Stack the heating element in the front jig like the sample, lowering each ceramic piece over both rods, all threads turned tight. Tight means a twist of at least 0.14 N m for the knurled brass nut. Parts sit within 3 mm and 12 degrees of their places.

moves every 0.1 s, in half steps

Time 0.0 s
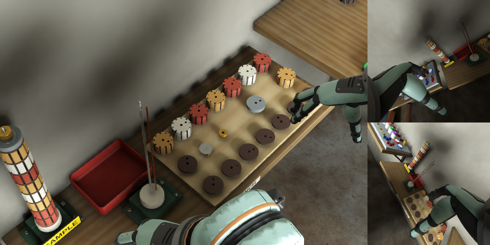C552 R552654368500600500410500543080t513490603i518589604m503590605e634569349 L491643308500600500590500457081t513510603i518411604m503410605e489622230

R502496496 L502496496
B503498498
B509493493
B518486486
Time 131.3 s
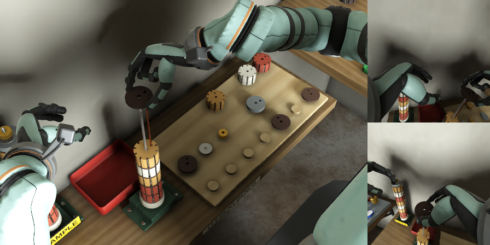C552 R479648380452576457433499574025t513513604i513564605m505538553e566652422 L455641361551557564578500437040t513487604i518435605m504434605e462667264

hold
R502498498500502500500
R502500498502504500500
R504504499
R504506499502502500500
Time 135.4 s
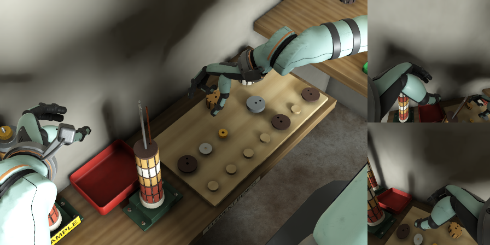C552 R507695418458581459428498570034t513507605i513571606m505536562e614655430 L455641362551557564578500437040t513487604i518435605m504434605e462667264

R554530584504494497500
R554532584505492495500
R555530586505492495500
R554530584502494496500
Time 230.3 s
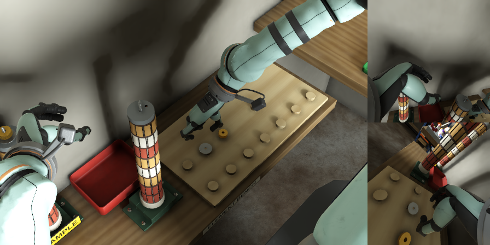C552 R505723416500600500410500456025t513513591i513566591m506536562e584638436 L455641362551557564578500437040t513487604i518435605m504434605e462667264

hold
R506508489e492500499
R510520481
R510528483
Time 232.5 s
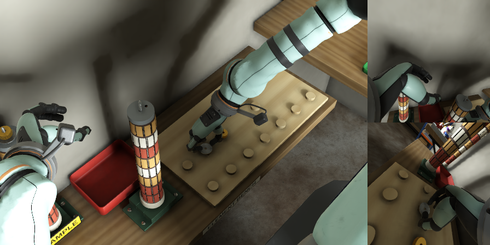C552 R507731412500600500410500456010t514521590i515552590m506536558e583641435 L455641362551557564578500437040t513487604i518435605m504434605e462667264

R502478496t500501500i499501501
Rt500500501i499502501
hold
Rt500502500i500498500
Rt500501500i500500499
Rt500496500i499506500
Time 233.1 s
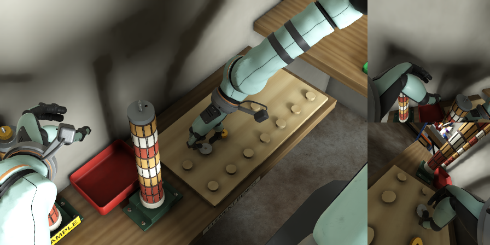C552 R507728412500600500410500456009t514523590i515553591m506536562e583639435 L455641362551557564578500437040t513487604i518435605m504434605e462667264

Rt499490501i498512500
Rt499490500i498512500
hold
Ri500503500
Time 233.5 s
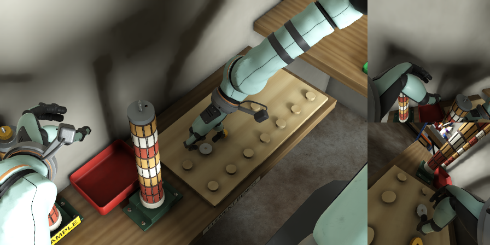C552 R507728412500600500410500456024t513514591i513565591m506536562e583639435 L455641361551557564578500437040t513487604i518435605m504434605e462667264

hold
hold
R502500498
R502504498
R502506498
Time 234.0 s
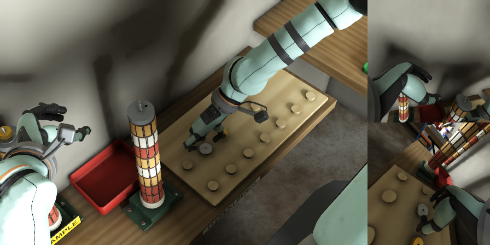C552 R507729412500600500410500456025t513513590i514566591m506536562e583640435 L455641361551557564578500437040t513487604i518435605m504434605e462667264

R502506498
R500508498
R500508498
R502506498
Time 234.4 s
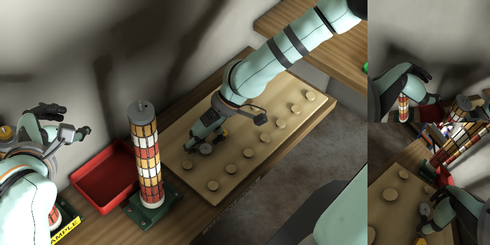C552 R507731412500600500410500456025t513513590i514566591m506536562e583642435 L455641361551557564578500437040t513487604i518435605m504434605e462667264

R502506498
R502504498
hold
hold
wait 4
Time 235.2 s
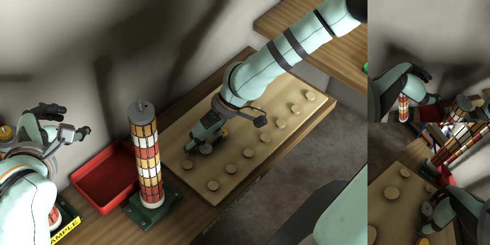C552 R507733412500600500410500456025t513513590i514566591m506536562e583643434 L455641361551557564578500437040t513487604i518435605m504434605e462667264

R502496500t500503500i500496500
R502496502t501509500i501491500
Rt501511500i501489500
Ri500495500
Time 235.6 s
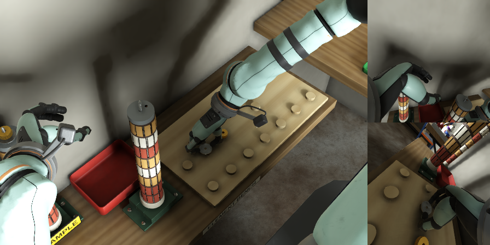C552 R507733413500600500410500456015t514520591i514558591m506536562e583643434 L455641361551557564578500437040t513487604i518435605m504434605e462667264

Rt501505500i500496500
R502498498t499495499i500498499
Rt500496499i501496498m500500498
Rm500500497
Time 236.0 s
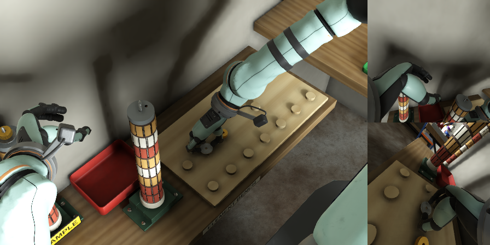C552 R507733413500600500410500456015t513519590i514556591m506536562e583643434 L455641361551557564578500437040t513487604i518435605m504434605e462667264

Rt501502499i501496499
Ri500497500m500500497
R502496498t500503500m500500497
R502496498t499503499i500496499
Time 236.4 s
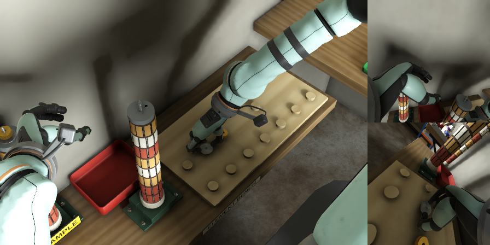C552 R507733413500600500410500456014t514519590i514555591m506536558e583643434 L455641361551557564578500437040t513487604i518435605m504434605e462667264

R502496498t500504499i501494498m500500498
Rt500505498i501492497m500500498
R500496498
Rm500500498
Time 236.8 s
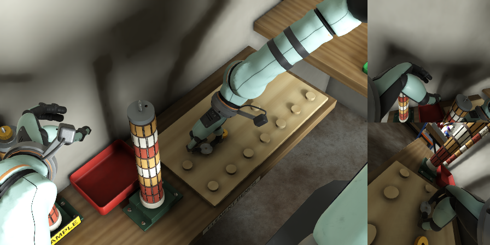C552 R507732413500600500410500456013t514520591i514556592m506536555e583643434 L455641362551557564578500437040t513487604i518435605m504434605e462667264

R502496498
R502496498
Rm500501499
hold
hold
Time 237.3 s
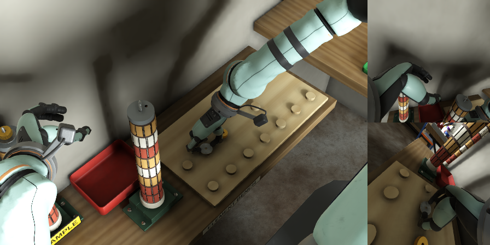C552 R507732413500600500410500456014t514520591i514556592m506537554e583643434 L455641361551557564578500437040t513487604i518435605m504434605e462667264

R502488498
R502478498
R502466498
R501450496
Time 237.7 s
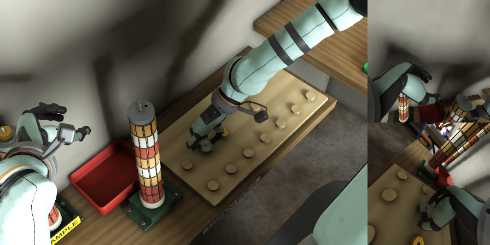C552 R507728413500600500410500456014t514520591i514556592m506537553e584640436 L455641362551557564578500437040t513487604i518435605m504434605e462667264

R497424494500502500500
R494404487500508500500
R487396478500514500500
R481396473500518498500
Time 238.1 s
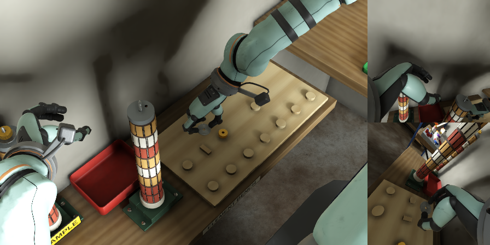C552 R505712411499600500408500460014t515520591i514556592m506537553e585626439 L455641362551557564578500437040t513487604i518435605m504434605e462667264

R478398471498520498500
R478398469498522500500
R478398469500522500500e484444496
R478398471500520500500t498504498m500500499
